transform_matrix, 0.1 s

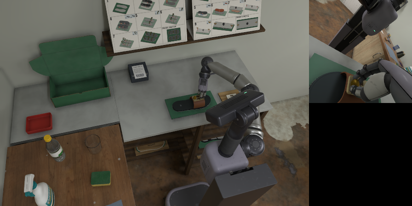R 492 -96 94, 0 0 -100, -88 47 0, 12, tips 13 27 104, 21 50 105, 5 51 105, -8 36 47. Base. Camera -339 448 1274, 57 -17 -80, -26 -97 2
matrix: -0.470 -0.883 -0.003 0.492 -0.883 0.470 0.003 -0.096 -0.001 0.004 -1.000 0.094; gripper: 0.012; thumb: 0.013 0.027 0.104; index: 0.021 0.050 0.105; middle: 0.005 0.051 0.105; ring: -0.008 0.036 0.047
base: 0.000 0.000 0.000

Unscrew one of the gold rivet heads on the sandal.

matrix: -0.497 -0.868 -0.004 0.493 -0.868 0.497 0.004 -0.095 -0.002 0.006 -1.000 0.095; gripper: 0.015; thumb: 0.013 0.024 0.104; index: 0.021 0.053 0.105; middle: 0.005 0.054 0.105
